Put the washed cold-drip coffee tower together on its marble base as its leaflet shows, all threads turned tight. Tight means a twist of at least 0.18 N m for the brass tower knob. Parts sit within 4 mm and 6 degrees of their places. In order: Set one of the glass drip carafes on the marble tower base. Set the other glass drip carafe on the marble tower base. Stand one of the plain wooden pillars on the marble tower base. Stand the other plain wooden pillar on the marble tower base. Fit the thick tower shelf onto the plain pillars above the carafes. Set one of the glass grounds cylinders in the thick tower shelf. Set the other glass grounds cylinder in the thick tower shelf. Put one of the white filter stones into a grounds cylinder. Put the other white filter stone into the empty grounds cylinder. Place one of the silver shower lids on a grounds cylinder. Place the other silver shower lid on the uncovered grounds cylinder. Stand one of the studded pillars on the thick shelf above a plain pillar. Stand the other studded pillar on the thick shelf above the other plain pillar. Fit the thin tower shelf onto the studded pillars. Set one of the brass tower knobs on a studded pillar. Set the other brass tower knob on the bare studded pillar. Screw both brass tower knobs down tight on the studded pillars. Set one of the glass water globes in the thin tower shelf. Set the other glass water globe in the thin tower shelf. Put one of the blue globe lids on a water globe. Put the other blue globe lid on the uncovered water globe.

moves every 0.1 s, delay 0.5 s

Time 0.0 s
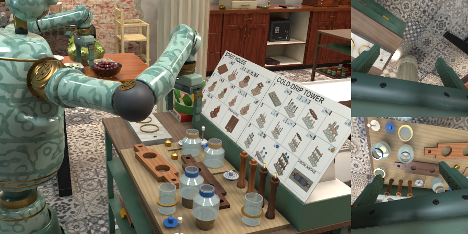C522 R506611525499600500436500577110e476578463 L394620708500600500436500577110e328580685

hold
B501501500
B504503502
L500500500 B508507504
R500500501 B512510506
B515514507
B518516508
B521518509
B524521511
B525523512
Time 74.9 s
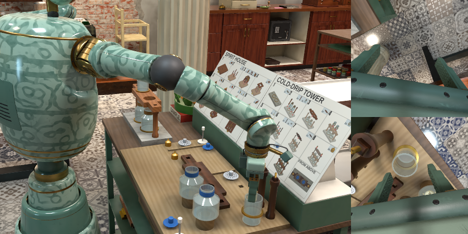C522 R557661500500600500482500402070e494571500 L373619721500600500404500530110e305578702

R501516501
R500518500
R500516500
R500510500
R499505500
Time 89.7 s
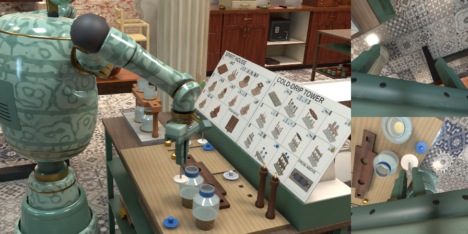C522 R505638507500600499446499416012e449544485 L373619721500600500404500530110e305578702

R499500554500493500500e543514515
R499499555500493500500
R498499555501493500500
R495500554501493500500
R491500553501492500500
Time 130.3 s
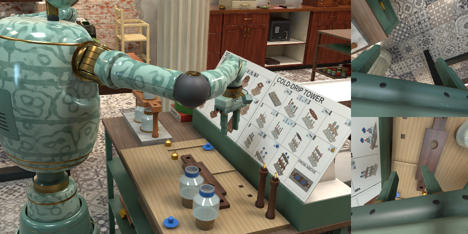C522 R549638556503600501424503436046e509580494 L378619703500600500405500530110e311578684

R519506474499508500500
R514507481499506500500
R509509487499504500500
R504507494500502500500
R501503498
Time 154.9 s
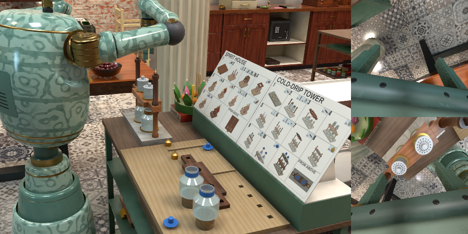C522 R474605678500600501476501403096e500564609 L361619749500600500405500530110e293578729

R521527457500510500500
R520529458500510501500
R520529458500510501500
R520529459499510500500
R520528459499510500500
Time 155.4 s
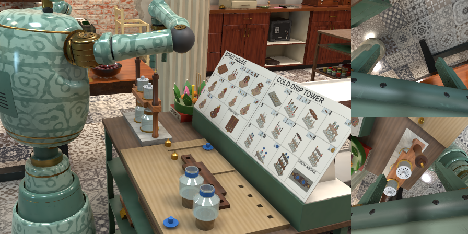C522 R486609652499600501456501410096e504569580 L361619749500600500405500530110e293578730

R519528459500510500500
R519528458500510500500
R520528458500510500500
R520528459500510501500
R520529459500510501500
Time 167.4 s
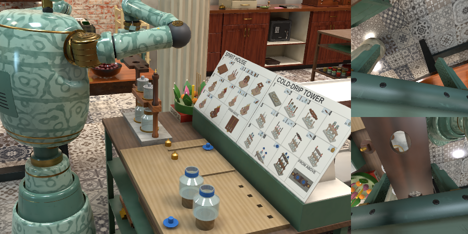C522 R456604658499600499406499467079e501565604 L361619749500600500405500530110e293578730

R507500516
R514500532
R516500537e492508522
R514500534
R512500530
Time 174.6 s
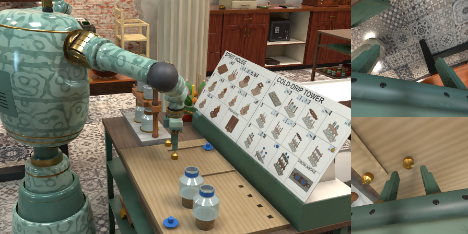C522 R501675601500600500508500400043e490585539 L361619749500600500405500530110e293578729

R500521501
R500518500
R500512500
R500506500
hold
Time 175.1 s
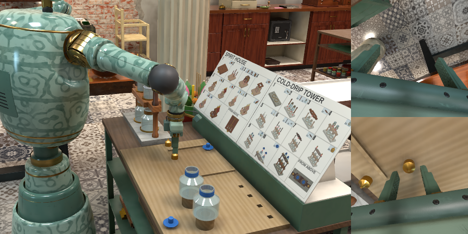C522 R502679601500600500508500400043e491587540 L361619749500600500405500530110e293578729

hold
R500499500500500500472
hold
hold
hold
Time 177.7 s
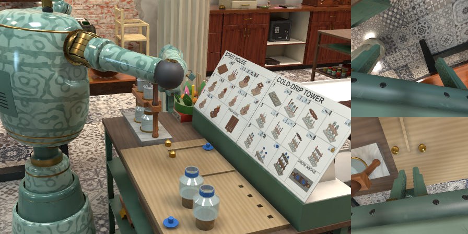C522 R496644617500600500533500406016e495585546 L361619749500600500405500530110e293578729

R506539484500496500500
R505534487500496499500
R503528491
R502521494501499500500
R501514496501499500500
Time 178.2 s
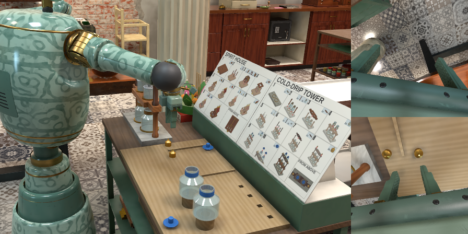C522 R498661611499600500539500408043e492586542 L361619749500600500405500530110e293578729

R500507498
hold
hold
hold
hold
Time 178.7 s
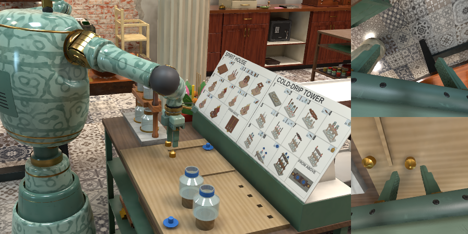C522 R500675606500600500543500410043e491589541 L361619749500600500405500530110e293578729

R500507500
R500515500
R500519500
R501520500
R500517500
R499511500
R500505500
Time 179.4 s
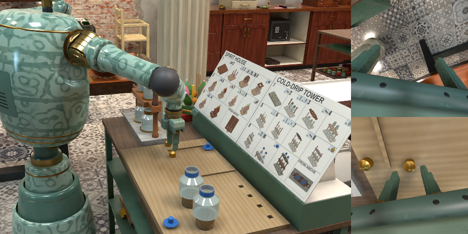C522 R500678606500600500543500410043e491590542 L361619749500600500405500530110e293578729

hold
hold
R499499500500500500472
hold
hold
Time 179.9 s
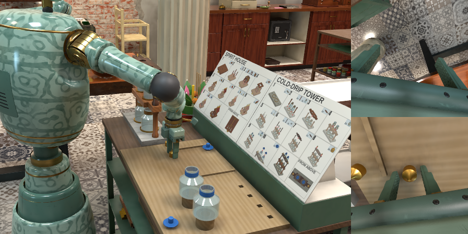C522 R500687606500600500543500410043e492595544 L361619749500600500405500530110e293578729

hold
R500498500
R500490500
R499479501500499500500
R498469505499497500500
R496462510499495500500
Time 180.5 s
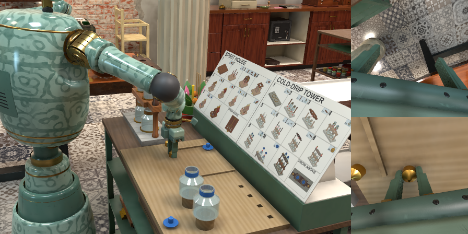C522 R500687606500600500543500410026e492595544 L361619749500600500405500530110e293578729

R494455515500493500500
R492451517500492500500
R492450518500492500500
R492450518500491500500
R491449519499491500500
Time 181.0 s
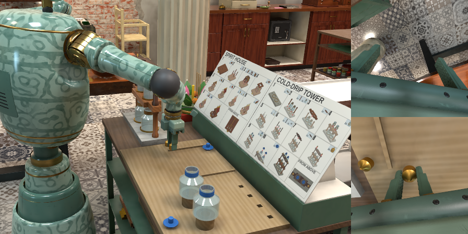C522 R499676608500600500545500411026e492592543 L361619749500600500405500530110e293578729

R491449519499491500500
R492450519500491501500
R492449519500491501500
R491449520499491500500
R491450520499491500500
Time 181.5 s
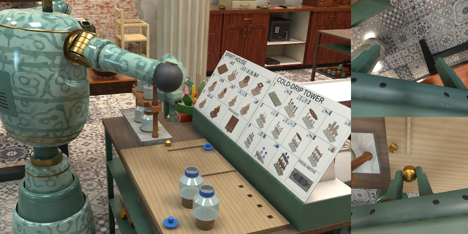C522 R495650617501600500559500419026e494587545 L361619749500600500405500530110e293578729

R490451522500490500500
R489455526500489500500e508472535
R486466533500486500500e506472541
R483478539500483500500e503477544
R481489542500481500500e500487547
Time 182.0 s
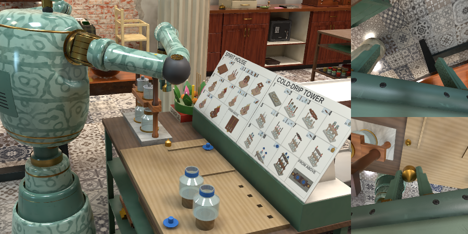C522 R491619630500600500572500431026e501582561 L361619749500600500405500530110e293578729

R481494541501481500500e497494546
R481497542501481500500e494495546
R482497542501481501500e491496545
R482497543501481501500
R481498542501481500500
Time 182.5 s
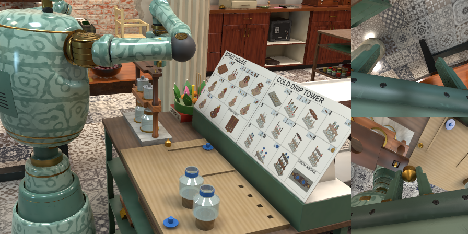C522 R484603649500600499589500454026e504570584 L361619749500600500405500530110e293578729

R481498542501481500500e483500543
R481498542501481500500e481497539
R481498542501481500500e478502539
R482497543502481500500
R482498542501482501500e473503536
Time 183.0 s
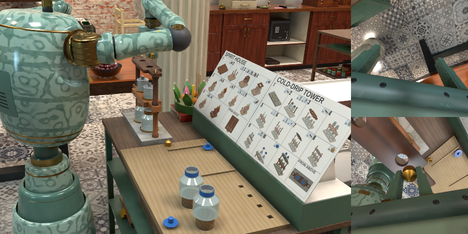C522 R476602670499600499599501485026e502568604 L361619749500600500405500530110e293577729

R482498542501481501500e469499536
R482498541501481500500
R482498540502482500500
R485500535502485500500
R488502529501487500500
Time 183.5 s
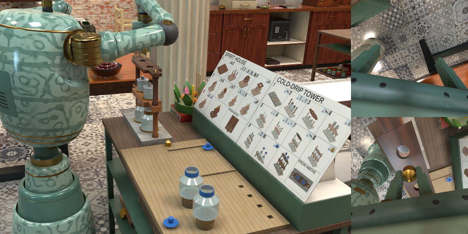C522 R466601693499600499598501521026e491568627 L361619749500600500405500530110e293577729

R492506520501491500500
R495508512501495500500
R498506505
R500503501
hold
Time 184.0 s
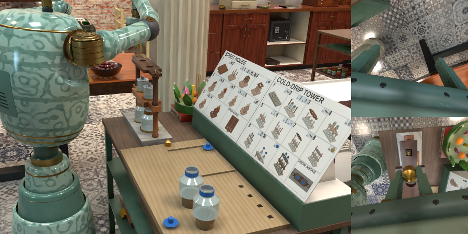C522 R458600714499600499586501551026e472568646 L361619749500600500405500530110e293577729

hold
R501506498
R501512497
R501513497
R500511498
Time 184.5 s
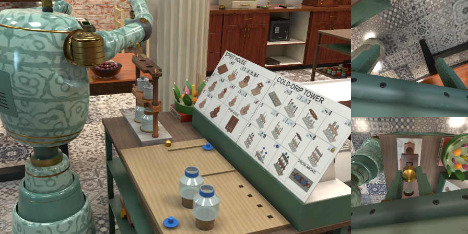C522 R456602719499600499583501556026e464570651 L361619749500600500405500530110e293577729

R500508499
R500507500
R500507500
R500506500
R500503499
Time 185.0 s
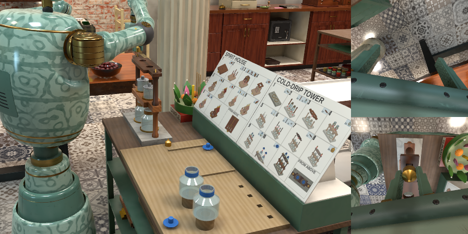C522 R457607718499600500583501556026e466573650 L361619749500600500405500530110e293577729

hold
hold
hold
R500501500500499500513
hold
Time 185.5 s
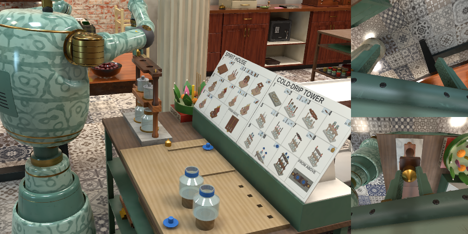C522 R457611718499600499583501556026e467577650 L361619749500600500405500530110e293577729

hold
hold
R500494499
R500485499
R503479493501502500500
R508479481501504500500
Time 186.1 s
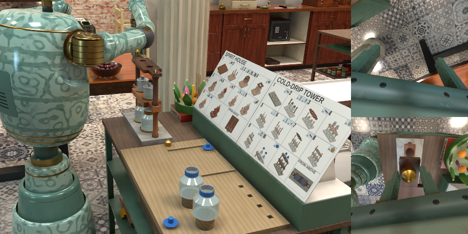C522 R457612718499600499582501557039e467577650 L361619749500600500405500530110e293577729

R516485468502505500500
R521494458502507500500
R523500452502508501504
R523502451502508501500
R523502451502508501500
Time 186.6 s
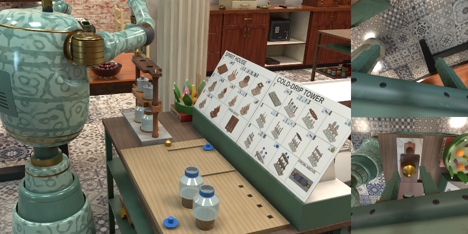C522 R458605716499600500583501555039e471572647 L360619749500600500405500530110e293577729

R524502450501509502500
R524501450501509502500
R524501451502508501500
R524502450502508501500
R524502450502508502500
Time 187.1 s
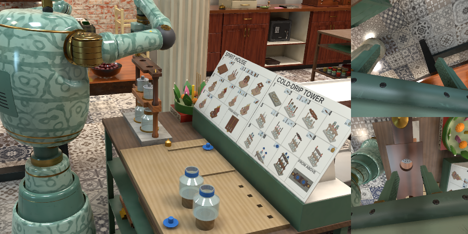C522 R467603696500600505589498545043e490573629 L361619749500600500405500530110e293577729

R523501451502509502500
R523502452501509501500
R523507454501508501500
R521517457502507502500
R516530466502505502500
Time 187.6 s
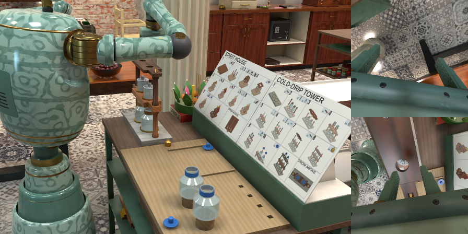C522 R480604666499599511596498529043e504576593 L361619749500600500405500530110e293577729

R509544480500503501500
R505551490500502500500
R503553494500502500500
R503553493
R503553493501501500500
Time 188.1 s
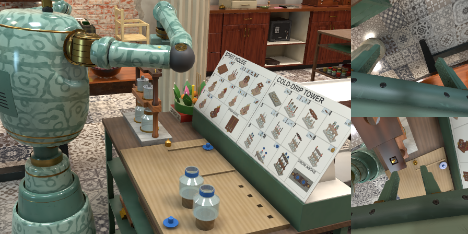C522 R490607643498599516599499515043e503579568 L361619749500600500405500530110e293577729

R503553494501501500500
R503553494501502500500
R502550495
R502545495501501500500
R502539495
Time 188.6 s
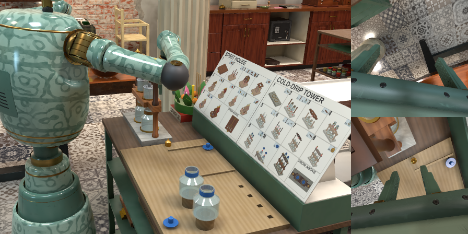C522 R493634636498599516599500511043e498590556 L361619749500600500405500530110e293577729

R501532497501501500500
R501524498
R500518499
R500510499
R500504499
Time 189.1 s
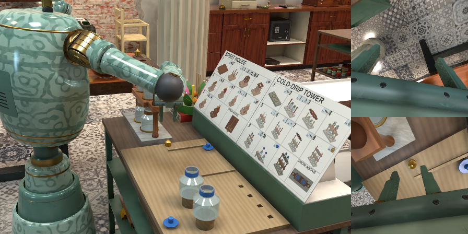C522 R495662632498599517600500509043e495598552 L361619749500600500405500530110e293577729

hold
hold
hold
hold
R500499501
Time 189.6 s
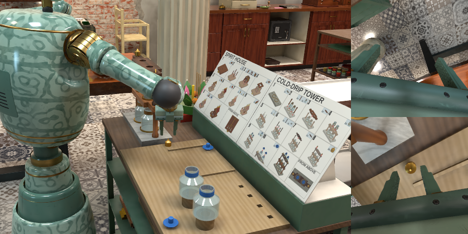C522 R495675631498598517600500509043e493603552 L361619749500600500405500530110e293577729

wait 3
R500507500
R500515500
R500520500
R500521499
R500517499
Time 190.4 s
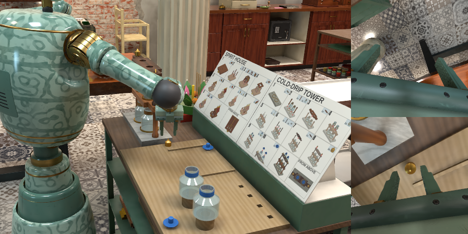C522 R495675631499598518600500509043e493603552 L361619749500600500405500530110e293577729

R500511500500500500500
R500506500
hold
hold
R500499499500500500472
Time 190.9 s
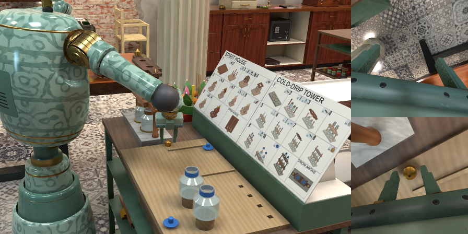C522 R495685631499598517600500509043e492608553 L361619749500600500405500530110e293577729

hold
hold
hold
R499498500 L501499499500500500460
R499489500 L509497497500498500460
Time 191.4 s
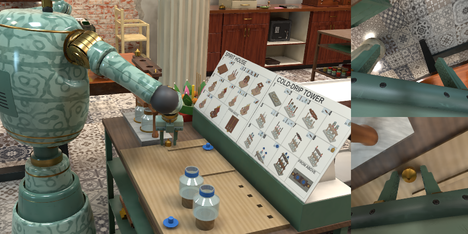C522 R495686631498598517600500509043e491608554 L361619749500600500405500530110e293577729

R500479500 L518495494500496500460
R499468501500499500500 L528494491500494500467
R499459502500497500500 L536492489500492500500
R498451502499496500500 L544490488500490500500
R497447503499495500500 L548488486500489500500
R497444503499495500500 L550488485500489499500
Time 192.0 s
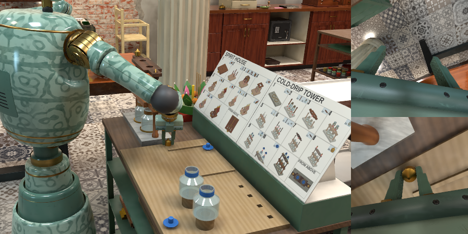C522 R495683631498598517600500509026e492606553 L363618748500600500404500528069e296578732

R496443503499495500500 L551488484500488499500
R496444503500495500500 L550488484500488499500
R496444504500494500500 L550488485500489499500e547481505
R496444505499493501500 L550488485500489499500e549474500
R496444506499493501500 L550488485500489500500
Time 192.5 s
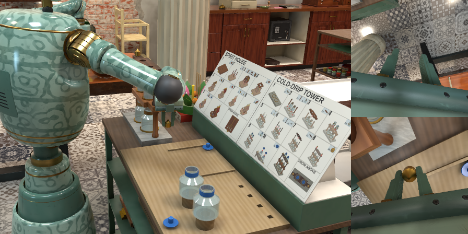C522 R494659633498599517599500515026e495596552 L385613741499600500401499511041e319576741

R495444506499492500500 L550488485500488499500e548479493
R494446506499491500500 L550489485500488499500e547479489
R491455510500488500500 L550488485500489499500e547480485
R488465514500484500500 L550488485500489498500e547484482
R487477515499481500500 L546489486500489499500
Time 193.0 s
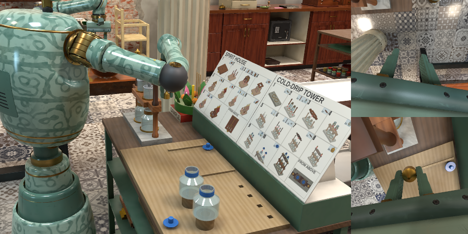C522 R492628635496599516597500525026e499587557 L413607732499600500401499489041e347565742

R486485516500481500500 L542491488500490499500
R486491516500481501500 L536494490500492499500
R487492515501481501500 L529496491500494499500
R488497513501484501500 L520501494500496499500
R490502510501488500500 L512506497500497498500
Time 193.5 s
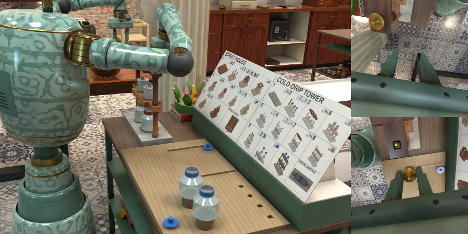C522 R488604641492599514588501547026e504579570 L440600723499600500405499468041e372555732

R494503506501493500500 L506505498
hold
hold
hold
hold
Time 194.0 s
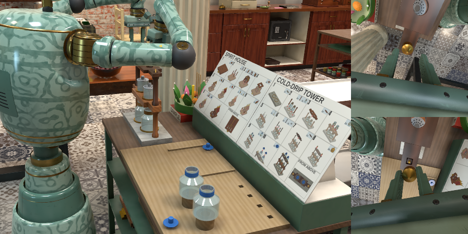C522 R482601649487599511568501573026e505579581 L455599718499600500410499456041e385554723

hold
R499506500 L495506505
R498512501 L492514508
R498513502 L494519506e496514508
R499511501 L497520502e499515506
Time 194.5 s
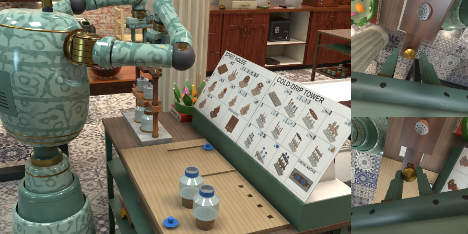C522 R481602650486598511565501576026e505580582 L456600718500600500410500456041e385554723

R499509499 L499516500e500513504
R500507499 L500511499e500508502
R500506500 L499505499
R499507500
hold
